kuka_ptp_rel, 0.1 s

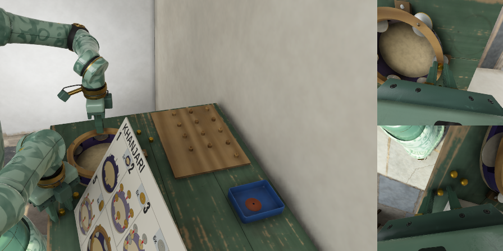R joints 93 26 -112 120 -130 85 -74, 351 -84 13, 1 0 -100, 55 83 1, 32. L joints 65 48 -68 124 113 -123 125, 386 194 62, 0 0 -100, -21 98 0, 14. Torso joints 330. Base. Camera 636 -555 676, 2 79 -62, 100 2 6

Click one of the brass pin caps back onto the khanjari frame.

R: PTP_REL {A1 0.02, A2 0.03, A3 -0.01, A4 0.18, A5 -0.09, A6 0.04, A7 0.14}
L: PTP_REL {A1 0.40, A2 0.08, A3 -0.10, A4 0.26, A5 0.43, A6 -0.14, A7 0.34}
L: GRIP(0.0)
